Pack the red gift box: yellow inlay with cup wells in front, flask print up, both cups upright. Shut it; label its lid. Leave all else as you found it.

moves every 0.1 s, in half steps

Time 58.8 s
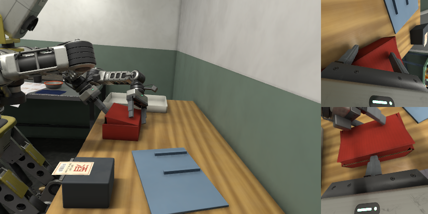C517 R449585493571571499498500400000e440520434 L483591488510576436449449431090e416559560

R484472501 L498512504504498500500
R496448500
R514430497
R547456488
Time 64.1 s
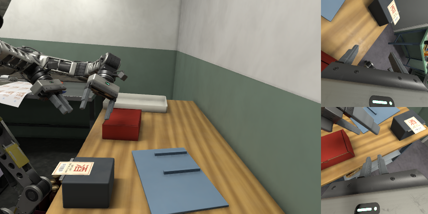C517 R426570441571566475481484403030e381510389 L449570440488577437428449453089e414548530

R516492421462460500500
R514492421462460500509e444486433
R514494423462462498500e439486435
R512496423462462498506e433494434
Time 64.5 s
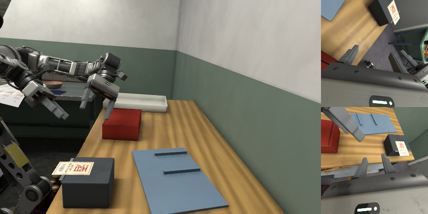C517 R429569424578558479509456411046e369507373 L449570440488577437428449453089e414548530

R512500425462460500500e430508432
R512504427462460500504e428534428
R510508428462460500500e424554428
R510512430462462500500e421558436
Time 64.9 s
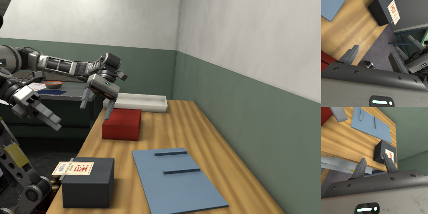C517 R432570407584554488533433433050e353514358 L449570440488577437428449453089e414548530

R510514430462462500500e421560448
R510516432462460500500e420556458
R508518434462460498500e426550470
R508520434462460498500e431542478
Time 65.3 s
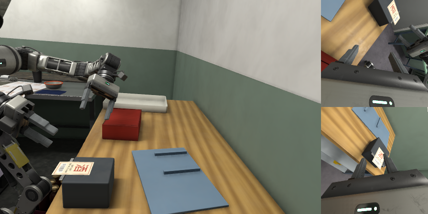C517 R434574393586551499548419467050e335526348 L449570440488577437428449453089e414548530

R508520434462460500500e441538485
R505520438464464500500e454526492
R505514452472472499500e472514497
R504508468480480499500e480510497
